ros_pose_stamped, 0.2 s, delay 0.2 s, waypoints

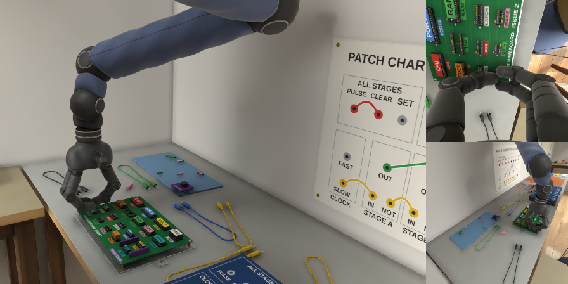R 505 -169 35, 0 0 -100, -74 68 0, 0, tips 0 -9 157, 15 8 158, -15 8 159. Camera -346 -635 507, 94 18 -30, 20 -98 4
pose: {position: {x: 0.5049, y: -0.1693, z: 0.0354}, orientation: {x: -0.402, y: 0.916, z: 0.001, w: 0.002}}
gripper: {position: 0.0000}
thumb: {thumb_x: 0.0000, thumb_y: -0.0091, thumb_z: 0.1570}
index: {index_x: 0.0152, index_y: 0.0077, index_z: 0.1584}
middle: {middle_x: -0.0152, middle_y: 0.0075, middle_z: 0.1587}

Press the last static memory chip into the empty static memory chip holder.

pose: {position: {x: 0.5051, y: -0.1702, z: 0.0366}, orientation: {x: -0.409, y: 0.913, z: 0.001, w: 0.000}}
gripper: {position: 0.0128}
thumb: {thumb_x: 0.0000, thumb_y: -0.0191, thumb_z: 0.1590}
index: {index_x: 0.0152, index_y: 0.0171, index_z: 0.1599}
middle: {middle_x: -0.0152, middle_y: 0.0167, middle_z: 0.1603}
